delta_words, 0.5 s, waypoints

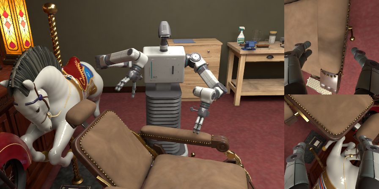R -120 571 1451, -43 81 -40, -58 -59 -57, 126, tips 0 -76 145, 12 74 147, -12 74 147. L 327 806 1363, -31 90 -29, 28 38 88, 101, tips 0 60 146, 12 -59 147, -12 -59 147. Camera 1648, -1 38 93, 100 3 0

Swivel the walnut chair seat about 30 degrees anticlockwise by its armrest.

R right 4 up 2 away 6 tipleft 1t500500500i500500500m500500500 L left 2 down 8 near 2 tipaway 0 open 1t500500500i500500500m500499500
